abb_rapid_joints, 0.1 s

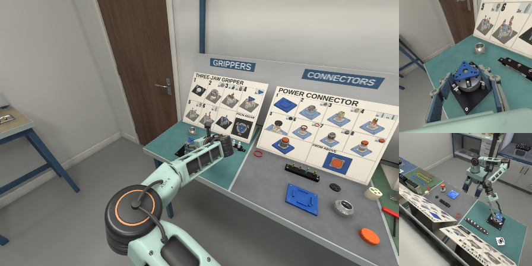R joints -92 76 -81 106 -42 -67 -91, 514 520 95, 43 72 -54, 86 -50 2, 71. Torso joints 333. Base. Camera -5 180 605, 70 41 -59, 51 -86 0
MoveAbsJ [-92.2,75.5,-81.2,105.8,-42.3,-67.1,-91.2], vmax, fine, tool0;
g_MoveTo 70.9;
Set_torso [333.1];
Set_base [0.0,0.0,0.0];

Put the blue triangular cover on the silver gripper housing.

MoveAbsJ [-92.0,76.1,-80.5,105.8,-41.5,-67.0,-91.8], vmax, fine, tool0;
g_MoveTo 61.2;
